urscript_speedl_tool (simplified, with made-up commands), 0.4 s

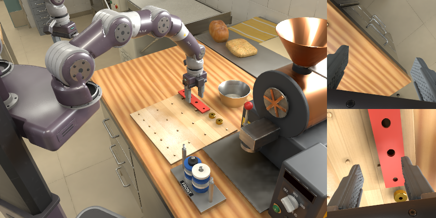R 87 774 1029, -1 100 -2, 86 2 51, 58. L -418 531 1057, 0 100 0, -90 0 44, 94. Base. Camera 847, -4 63 78, 100 7 0

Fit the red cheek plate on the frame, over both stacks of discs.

right: speedl(in_tool([0.059, 0.038, 0.020, 0.00, 0.00, 0.00]), a=5)
right: rq_move(98)
left: speedl(in_tool([0.000, 0.000, 0.000, 0.00, 0.00, 0.00]), a=5)
left: rq_move(0)
set_base([0.000, 0.000, 0.000])
